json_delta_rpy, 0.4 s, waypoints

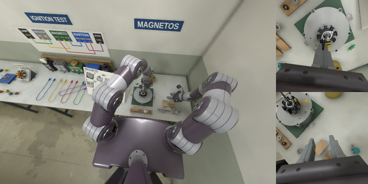R 428 -242 934, 39 48 -79, 77 -64 -1, 40. L 468 -16 959, 0 0 -100, 68 73 -1, 3. Base. Camera 9 6 1688, 49 6 -87, 11 -99 0

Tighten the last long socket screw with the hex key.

{"right": {"position": {"x": 0.2, "y": 0.2, "z": 0.1}}, "left": {"position": {"x": -1.8, "y": -0.3, "z": -1.0}, "rotation": {"roll": -0.1, "pitch": -0.1, "yaw": -56.1}, "grip": 0.00}, "base": {"forward": -0.1, "left": 0.0, "turn_left": 0.0}}
